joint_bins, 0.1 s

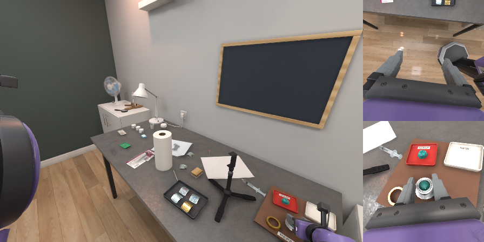R joints 83 74 79 112 -139 -52 -92, 609 -346 51, 80 -6 -59, -8 -100 0, 40. L joints 159 -15 -78 91 94 -131 120, 350 466 436, 32 -21 -92, -62 -78 -3, 94. Torso joints 624. Base. Camera 141 19 628, 91 19 -37, 21 -98 0

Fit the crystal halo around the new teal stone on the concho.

128 127 128 128 127 128 129 95 128 128 128 128 128 128 128 255 128 128 128 128
